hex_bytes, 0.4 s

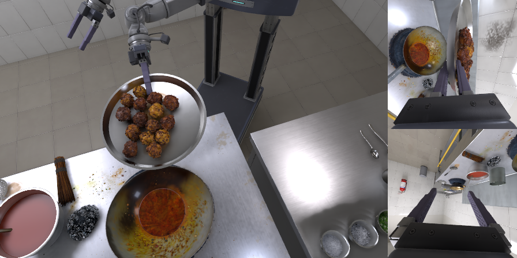R -469 664 760, -60 57 -56, 68 0 -73, 80. L -161 630 484, 19 43 -88, 7 -90 -42, 17. Camera 1903, -4 87 49, 100 4 0

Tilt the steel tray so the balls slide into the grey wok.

8007FB80380080080000065A5A6869AE873B894FE7
